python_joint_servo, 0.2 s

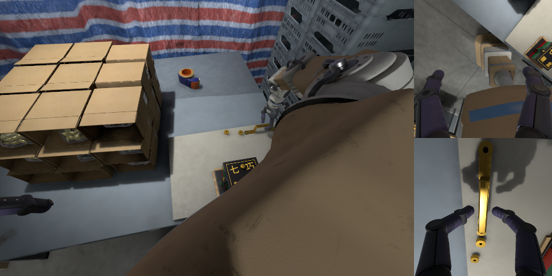R joints 39 61 -99 30 -35 29 -66, 205 -683 75, 0 0 -100, -79 61 0, 29, tips 0 -23 146, 0 22 146. L joints 134 18 -84 120 -83 45 -73, 254 128 554, 0 0 -100, 0 -100 0, 126, tips 0 75 146, 0 -74 147. Torso joints 672. Base. Head -48 56. Camera 62 -56 779, 37 -41 -83, -74 -67 0
right.servo_j([0.678, 1.056, -1.729, 0.515, -0.616, 0.498, -1.157])
right.gripper.move(0.029)
right.move_thumb(0.000, -0.023, 0.146)
right.move_index(0.000, 0.022, 0.146)
left.servo_j([2.332, 0.317, -1.468, 2.096, -1.457, 0.789, -1.275])
left.gripper.move(0.126)
left.move_thumb(0.000, 0.075, 0.146)
left.move_index(0.000, -0.074, 0.147)
torso.move(0.672)
base.move(0.000, 0.000, 0.000)
head.move(-0.839, 0.977)

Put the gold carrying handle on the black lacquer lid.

right.servo_j([0.662, 1.037, -1.701, 0.479, -0.629, 0.499, -1.179])
right.gripper.move(0.022)
right.move_thumb(0.000, -0.019, 0.146)
right.move_index(0.000, 0.019, 0.146)
left.servo_j([2.332, 0.317, -1.467, 2.097, -1.457, 0.789, -1.273])
